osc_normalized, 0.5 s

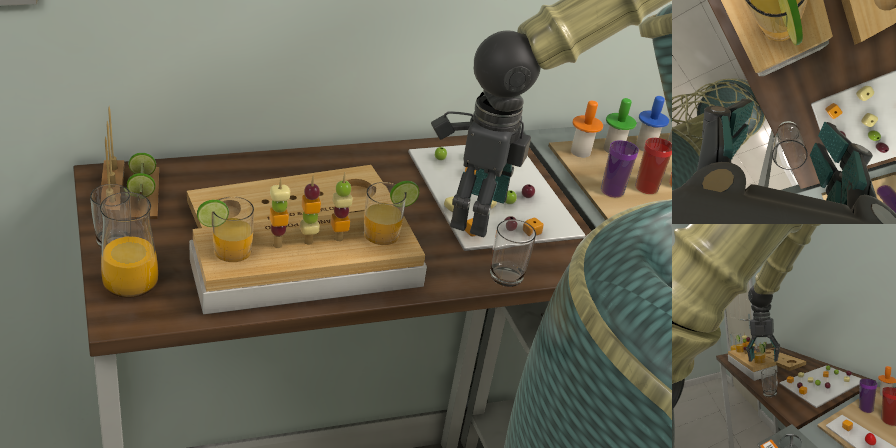R 487 -150 127, 0 0 -100, 48 -88 0, 84. Base. Camera -300 770 955, 62 -51 -59, -60 -80 7

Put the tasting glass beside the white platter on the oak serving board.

[-0.188, -0.266, 0.027, 0.000, 0.000, 0.000, -0.50, 0.000, 0.000, 0.000]
